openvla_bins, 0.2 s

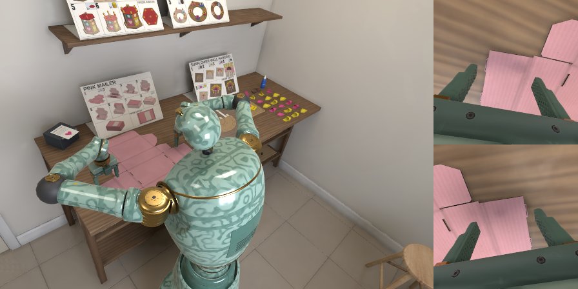R -194 -16 1511, -16 78 60, 68 -36 64, 85. L -507 163 1230, -10 73 67, 69 -43 58, 85. Base. Camera 1819, 13 -76 -64

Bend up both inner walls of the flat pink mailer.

128 130 130 128 128 128 196 128 130 130 128 128 128 197 128 128 128
